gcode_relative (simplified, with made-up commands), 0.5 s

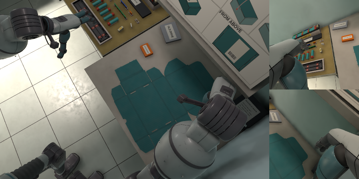R 685 -417 227, 0 0 -100, 100 0 0, 119, tips 21 -14 152, 30 130 154, 6 130 155. L 624 165 183, 0 0 -100, -100 0 0, 119, tips 21 44 130, 30 -160 131, 6 -160 131. Base. Camera 391 -360 934, 23 24 -94, 58 -81 -6

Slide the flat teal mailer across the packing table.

M100 (base) -15.0 53.7 -4.8
